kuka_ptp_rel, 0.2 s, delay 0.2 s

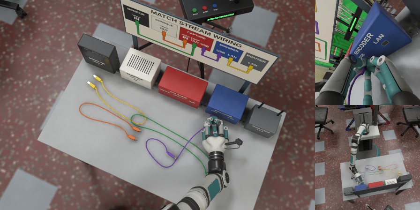R joints 26 63 84 119 60 51, 810 -157 50, 90 40 -19, -32 28 -91, 4, tips 0 -10 143, 7 -2 141, 2 7 142, -7 12 144, -10 -8 144. Torso joints 664. Base. Camera 387 -98 1403, 27 13 -95, 43 -90 0

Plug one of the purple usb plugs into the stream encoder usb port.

PTP_REL {A1 0.04, A2 0.15, A3 -0.28, A4 -0.34, A5 0.23, A6 0.33}
GRIP(3.0)
SET_index({index_x 1.0, index_y 0.1, index_z 1.9})
SET_middle({middle_x 1.1, middle_y 1.0, middle_z 1.9})
SET_ring({ring_x -1.0, ring_y 1.0, ring_z 1.0})
SET_little({little_x -2.0, little_y -1.0, little_z 2.0})
